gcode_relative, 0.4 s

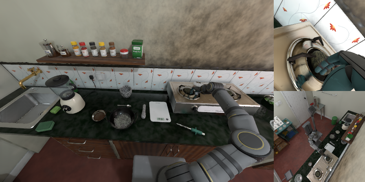R 586 -267 176, 7 0 -100, 100 -1 7, 44, tips 14 10 103, 18 64 105, 5 69 105. Base. Head 3 41. Camera 24 162 698, 75 4 -66, 5 -100 0

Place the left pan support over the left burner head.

G91 G1 X-14.7 Y0.1 Z41.9 A0.1 B-8.8 C-0.1 S33.6
M100 (thumb) -1.2 7.9 0.8
M100 (index) -0.5 -1.6 -0.5
M100 (middle) -1.1 -2.1 -0.1
